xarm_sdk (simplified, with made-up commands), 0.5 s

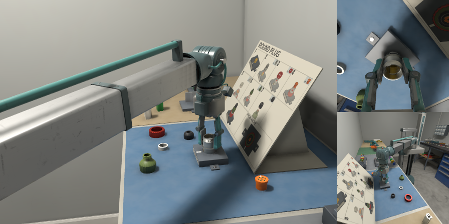R 742 -641 934, 0 0 -100, -71 -71 0, 36. Camera -78 -467 1348, 93 -7 -36, -10 -99 -6
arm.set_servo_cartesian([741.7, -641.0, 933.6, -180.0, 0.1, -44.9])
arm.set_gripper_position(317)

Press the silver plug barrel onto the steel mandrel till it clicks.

arm.set_gripper_position(460)
